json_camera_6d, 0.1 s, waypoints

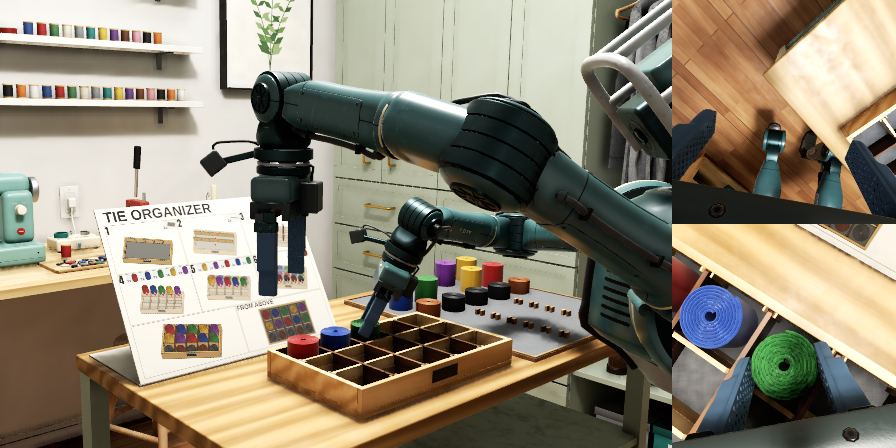R 53 176 1298, -44 88 17, 6 -16 98, 50. L -64 60 895, -2 99 16, 21 -15 97, 110. Base. Camera 443, 2 -99 -16
{"right": {"position": [0.053, 0.176, 1.298], "rotation": [-0.897, -0.442, -0.023, 0.056, -0.164, 0.985], "gripper": 0.050}, "left": {"position": [-0.064, 0.060, 0.895], "rotation": [-0.978, -0.050, 0.204, 0.210, -0.151, 0.966], "gripper": 0.110}, "base": [0.000, 0.000, 0.000]}

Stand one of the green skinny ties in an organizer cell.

{"right": {"position": [0.053, 0.176, 1.298], "rotation": [-0.897, -0.442, -0.012, 0.066, -0.161, 0.985], "gripper": 0.060}, "left": {"position": [-0.064, 0.061, 0.895], "rotation": [-0.978, -0.050, 0.205, 0.210, -0.151, 0.966], "gripper": 0.110}, "base": [0.000, 0.000, 0.000]}
